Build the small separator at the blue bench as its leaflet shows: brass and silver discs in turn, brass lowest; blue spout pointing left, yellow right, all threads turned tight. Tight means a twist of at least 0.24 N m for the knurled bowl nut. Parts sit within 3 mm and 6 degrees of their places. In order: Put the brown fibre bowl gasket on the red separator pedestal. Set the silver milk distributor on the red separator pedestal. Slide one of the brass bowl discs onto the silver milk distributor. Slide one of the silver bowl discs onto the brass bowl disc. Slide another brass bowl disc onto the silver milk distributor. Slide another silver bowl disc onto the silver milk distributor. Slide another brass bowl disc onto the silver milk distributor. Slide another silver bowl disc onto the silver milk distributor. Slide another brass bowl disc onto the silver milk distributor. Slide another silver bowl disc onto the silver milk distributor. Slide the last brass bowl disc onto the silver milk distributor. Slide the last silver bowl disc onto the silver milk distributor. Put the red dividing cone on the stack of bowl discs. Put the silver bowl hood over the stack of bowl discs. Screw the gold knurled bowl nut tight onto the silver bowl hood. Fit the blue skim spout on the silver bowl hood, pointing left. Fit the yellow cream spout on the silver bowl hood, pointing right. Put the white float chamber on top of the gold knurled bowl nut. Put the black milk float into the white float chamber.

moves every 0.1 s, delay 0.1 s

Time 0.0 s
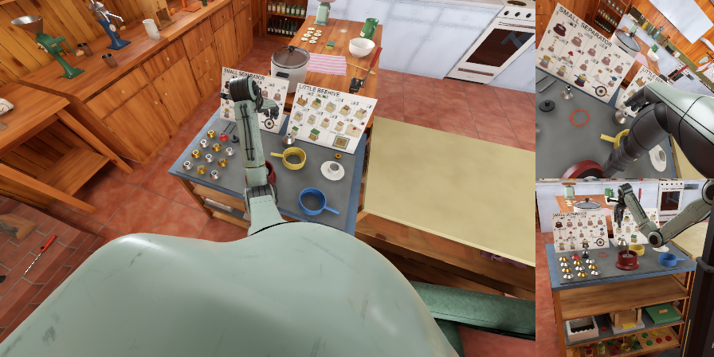C557 R494636409500600500549500587115t519487648i527625649m505626650r484626645e495635317

hold
B500500502
B500500507
B500500515
B500500523
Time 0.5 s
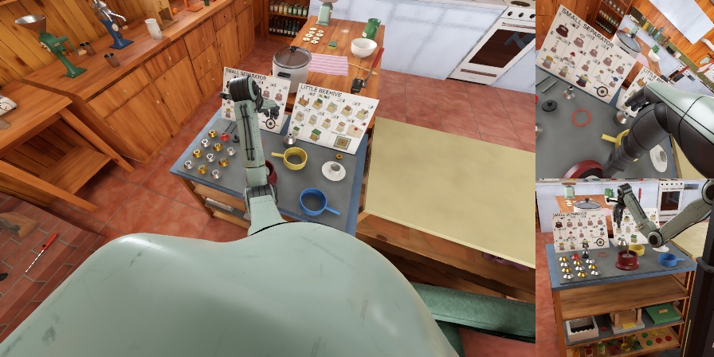C557 R494636409500600500549500587115t519487648i527625649m505626650r484626645e496635317

R499500500 B500500530
R498500500 B500500536
B500500542
B500500547
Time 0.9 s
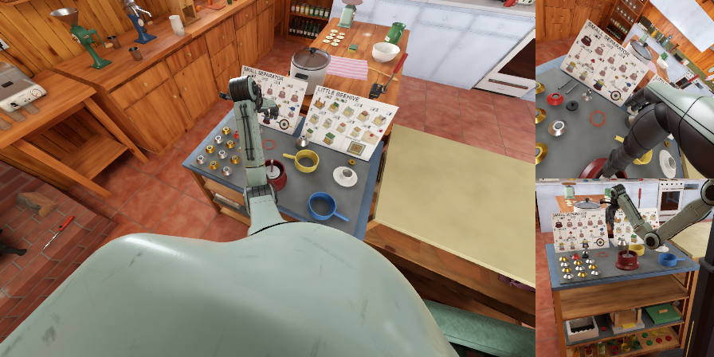C557 R494636409500600500549500587115t519487648i527625649m505626650r484626645e495635317

B500500552
B500500557
B500500561
B500500564
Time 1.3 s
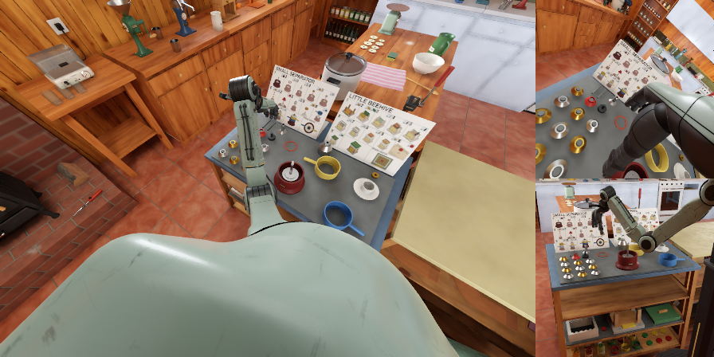C557 R494636409500600500549500587115t519487648i527625649m505626650r484626645e495635317

R499500500 B500500565
B500500566
B500500567
R500499499 B500500566
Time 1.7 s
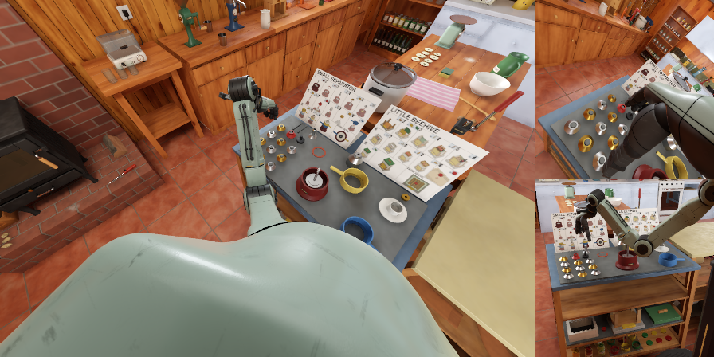C557 R493636409500600500549500587115t519487648i527625649m505626650r484626645e495635317

B500500565
B500500563
B500500560
B500500556
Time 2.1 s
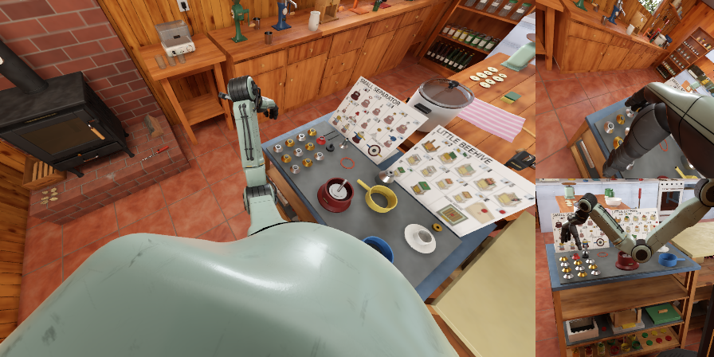C557 R493636409500600500549500587115t519487648i527625649m505626650r484626645e495635317

R501500500 B500500552
B500500546
B500500541
R501500500 B500500535
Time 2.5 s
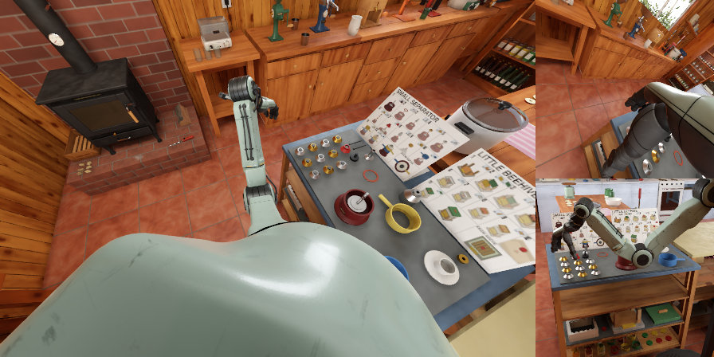C557 R494636409500600500549500587115t519487648i527625649m505626650r484626645e495635317

B500500528
R501500500 B500500521
B500500514
R502500500 B500500507
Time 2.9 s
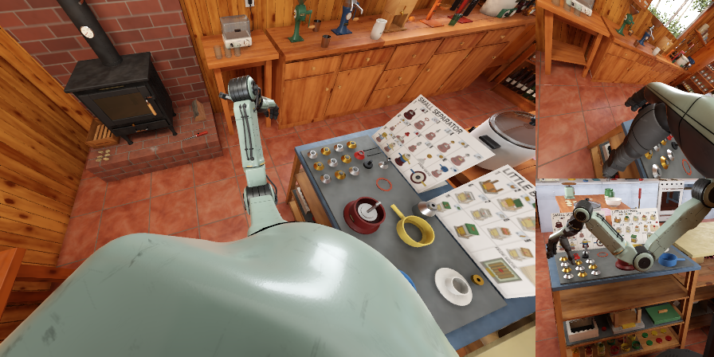C557 R494636409500600500549500587115t519487648i527625649m505626650r484626645e496635317

B501500504
B503500507
B505500514
R500500500 B507500522
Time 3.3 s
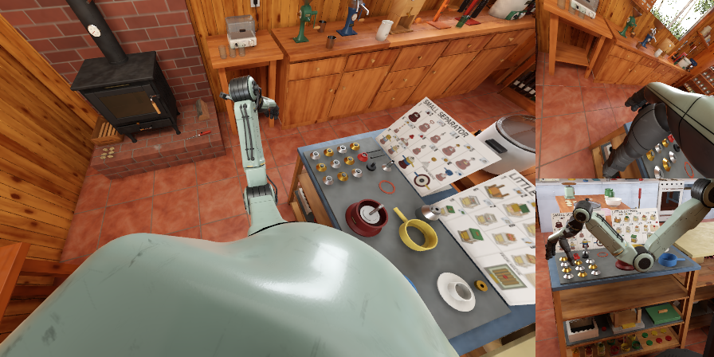C557 R494636409500600500549500587115t519487648i527625649m505626650r484626645e495635317

R499500500 B509500529
B511500535
R499500500 B513501541
B516501547
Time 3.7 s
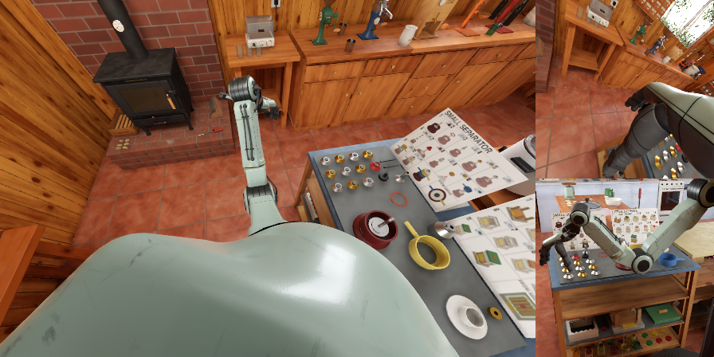C557 R494636409500600500549500587115t519487648i527625649m505626650r484626645e495635317

B517501551
B518501555
R499500500 B519501559
B521501562
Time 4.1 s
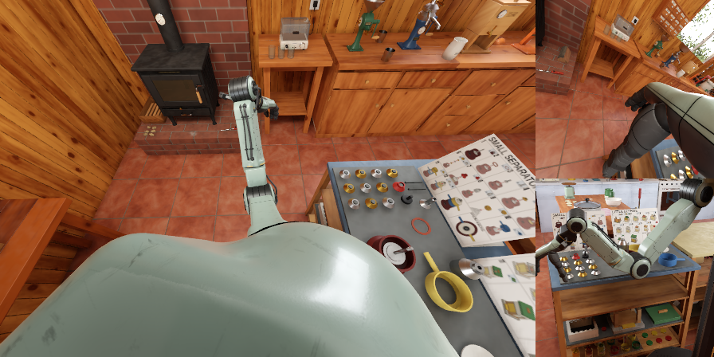C557 R494636409500600500549500587115t519487648i527625649m505626650r484626645e496635316

B522501565
B522501567
B522501567
B522502567
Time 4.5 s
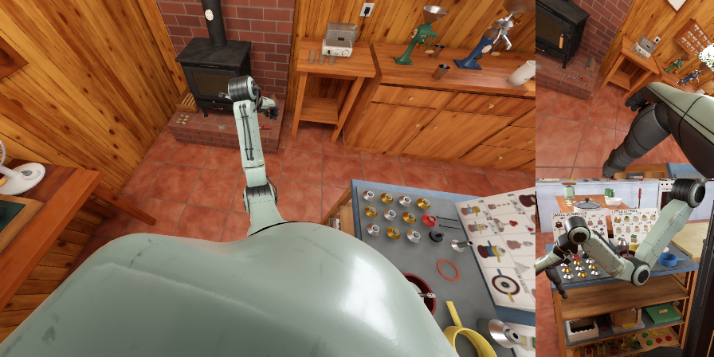C557 R493636409500600500549500587115t519487648i527625649m505626650r484626645e495635317

B521502567
B521502563
B520501561
B519501558
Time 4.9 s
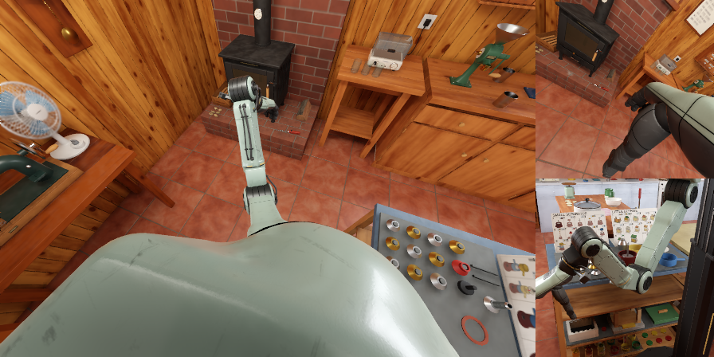C557 R493636409500600500549500587115t519487648i527625649m505626650r484626645e495635317

B518501555
B517501552
B515501547
B514501541
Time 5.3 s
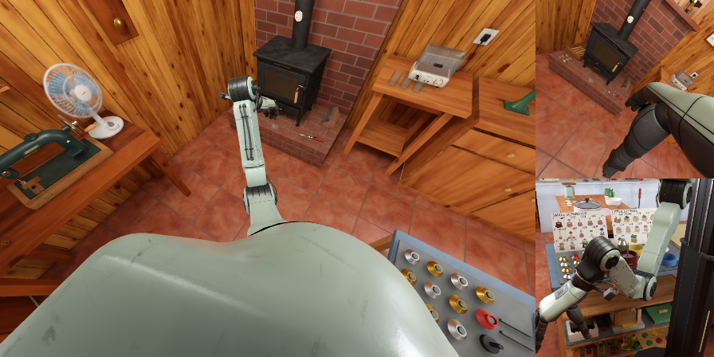C557 R493636409500600500549500587115t519487648i527625649m505626650r484626645e496635316

B512501534
R501500500 B509501528
B507501522
R501499499 B505501515
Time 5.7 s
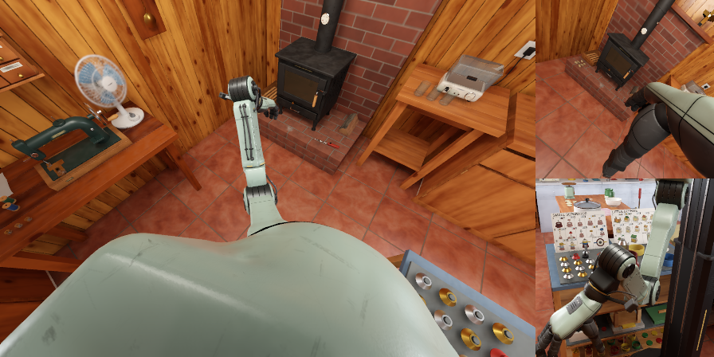C557 R494636409500600500549500587115t519487648i527625649m505626650r484626645e495635317

R502499499 B502501507
hold
B500501496
B500501491
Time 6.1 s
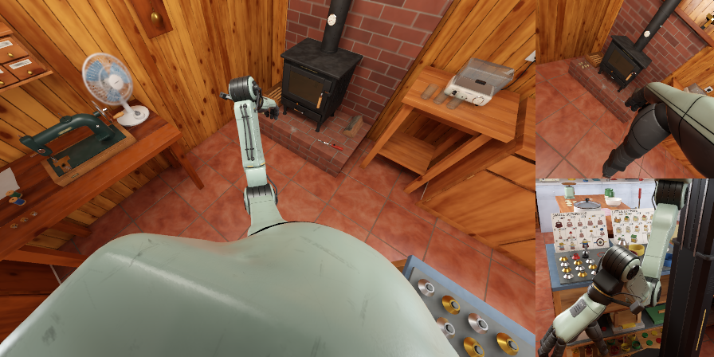C557 R494636409500600500549500587115t519487648i527625649m505626650r484626645e495635317

B500501485
B500501480
R501500500 B500501475
B500501471
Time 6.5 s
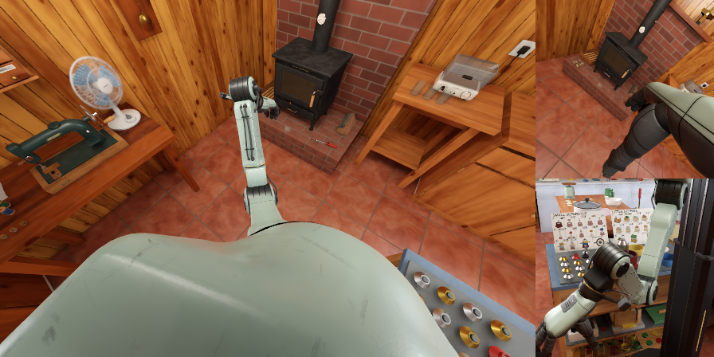C557 R494636409500600500549500587115t519487648i527625649m505626650r484626645e495635317

B500501466
B500501462
R501500500 B500501458
B500501455
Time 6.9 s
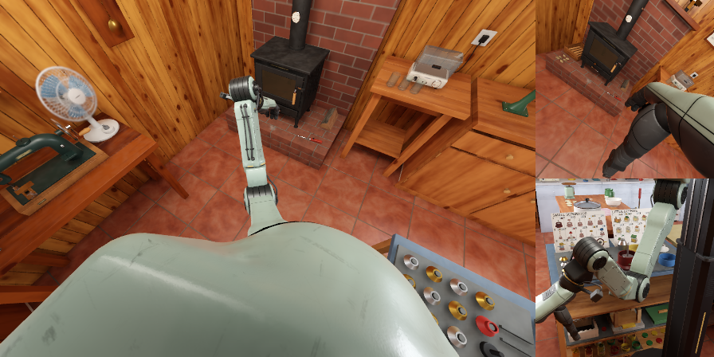C557 R494636409500600500549500587115t519487648i527625649m505626650r484626645e496635317

B501501451
B501501447
B500501443
R501500500 B500501441
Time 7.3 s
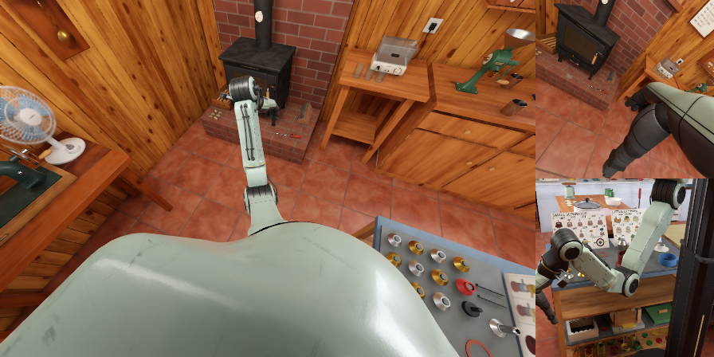C557 R494636409500600500549500587115t519487648i527625649m505626650r484626645e496635317

B501501440
B501501437
B500501434
B500501432
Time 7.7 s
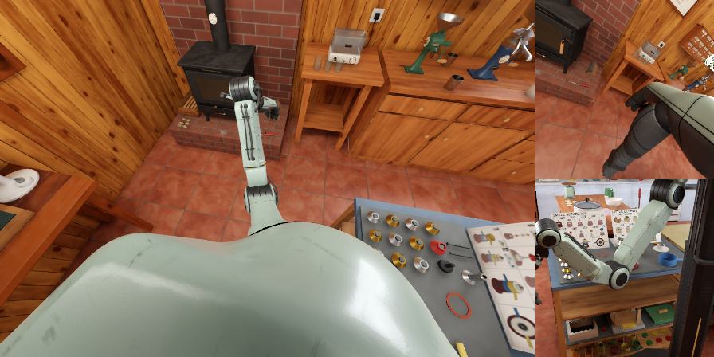C557 R495636409500600500549500587115t519487648i527625649m505626650r484626645e496635317

B501501432
B501501431
B501501431
B501501431
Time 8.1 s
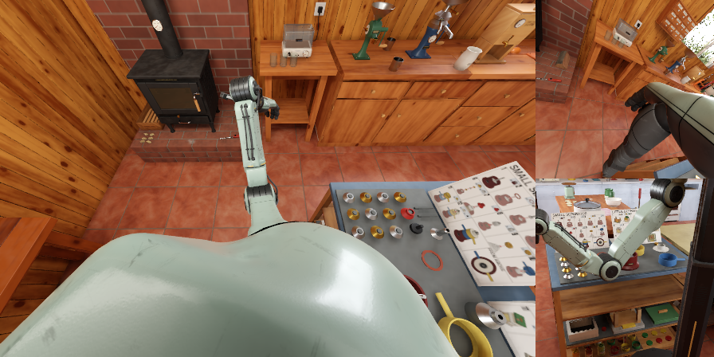C557 R495636409500600500549500587115t519487648i527625649m505626650r484626645e493635317

B501501431
B501501431
B501501432
B501501433
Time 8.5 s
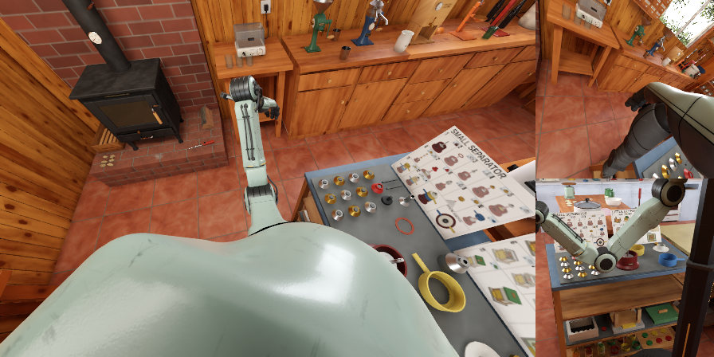C557 R495636409500600500549500587115t519487648i527625649m505626650r484626645e493635317

B501501436
B501501438
B501501440
B501501442
